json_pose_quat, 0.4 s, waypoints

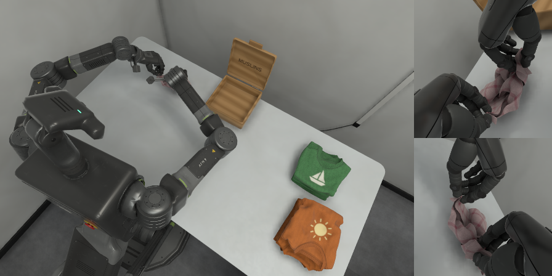R 589 38 86, -1 1 -100, 85 52 0, 0, tips 18 44 122, 21 58 126, 4 54 124, -13 50 122, -28 53 110. L 608 150 94, -1 -1 -100, -79 62 0, 0, tips 17 -46 122, 22 -60 126, 4 -54 124, -12 -53 121, -28 -54 109. Base. Camera 26 -410 1072, 36 19 -91, 44 -90 -1
{"right": {"position": [0.589, 0.038, 0.086], "rotation": [0.007, -0.490, -0.872, -0.001], "gripper": 0.000, "thumb": [0.018, 0.044, 0.122], "index": [0.021, 0.058, 0.126], "middle": [0.004, 0.054, 0.124], "ring": [-0.013, 0.050, 0.122], "little": [-0.028, 0.053, 0.110]}, "left": {"position": [0.608, 0.150, 0.094], "rotation": [0.008, 0.436, -0.900, 0.003], "gripper": 0.000, "thumb": [0.017, -0.046, 0.122], "index": [0.022, -0.060, 0.126], "middle": [0.004, -0.054, 0.124], "ring": [-0.012, -0.053, 0.121], "little": [-0.028, -0.054, 0.109]}, "base": [0.000, 0.000, 0.000]}

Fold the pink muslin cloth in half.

{"right": {"position": [0.575, 0.015, 0.137], "rotation": [-0.008, -0.501, -0.866, -0.006], "thumb": [0.019, 0.068, 0.110], "index": [0.020, 0.037, 0.118], "middle": [0.005, 0.047, 0.121], "little": [-0.028, 0.052, 0.110]}, "left": {"position": [0.590, 0.153, 0.142], "rotation": [-0.004, 0.440, -0.898, 0.011], "thumb": [0.016, -0.054, 0.119], "index": [0.020, -0.051, 0.123], "middle": [0.004, -0.052, 0.123]}}
